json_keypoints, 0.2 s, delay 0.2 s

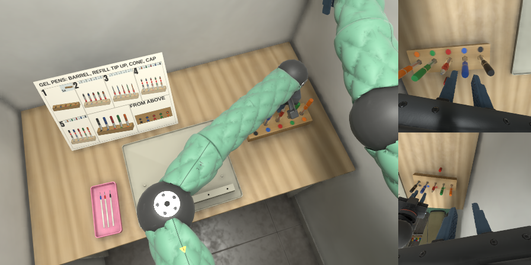R 993 -385 414, -30 -8 -95, 28 -96 0, 30. L 851 -187 164, 1 0 -100, 39 92 0, 28. Base. Camera 534 220 1068, 34 -14 -93, -38 -92 0
{"right": {"points": [1028.8, -375.1, 527.7, 986.2, -361.1, 413.6, 1000.0, -408.7, 413.4]}, "left": {"points": [850.1, -186.6, 284.2, 860.4, -164.6, 164.2, 841.5, -208.8, 164.1]}, "base": [0.0, 0.0, 0.000]}

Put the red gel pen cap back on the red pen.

{"right": {"points": [1028.7, -375.2, 527.7, 986.2, -361.2, 413.7, 1000.0, -408.8, 413.4]}, "left": {"points": [888.5, -210.7, 293.1, 898.6, -188.5, 173.2, 879.8, -232.7, 173.0]}}
